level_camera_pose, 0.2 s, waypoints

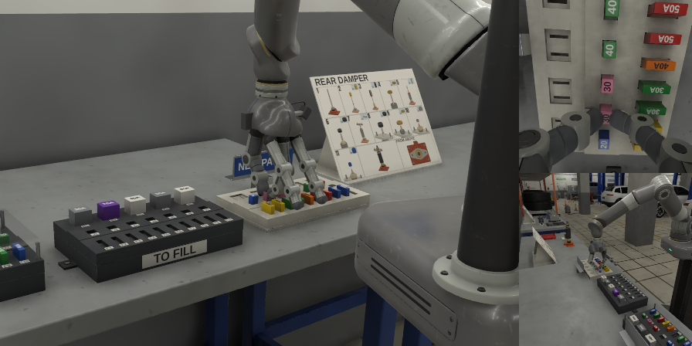R 33 403 1237, 1 100 -1, 62 -2 -78, 5, tips 0 -15 175, 30 117 163, 0 13 177, -30 119 162. Camera 1317, 1 29 96, 100 -4 0
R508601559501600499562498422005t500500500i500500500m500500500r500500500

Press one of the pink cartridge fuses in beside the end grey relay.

R508599559501600499562499422000t500531481i500493505m500451465r500492506
